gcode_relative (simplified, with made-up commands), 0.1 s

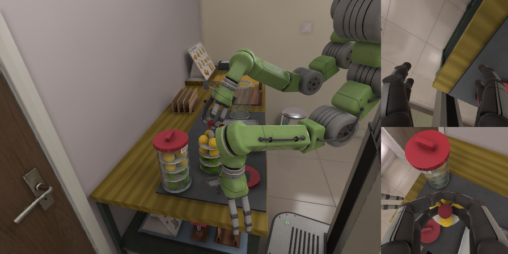R 496 211 236, 39 40 -83, 66 -75 -6, 0, tips 18 -8 140, 18 3 138, -18 18 146, -18 -16 145. L 318 437 88, 0 0 -100, 64 -76 1, 126, tips 18 74 147, 18 -74 147, -18 -74 147, -18 74 147. Base. Camera 184 861 632, 45 -74 -50, -88 -47 -8

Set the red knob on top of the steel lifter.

T1 G91 G1 X0.1 Y0.2 Z-3.9 A0.4 B0.2 C0.0 S13.1
T1 M100 (thumb) 0.0 -6.6 2.3
T1 M100 (index) 0.0 8.8 3.5
T1 M100 (middle) 0.0 9.1 4.6
T1 M100 (ring) 0.0 -9.2 4.1
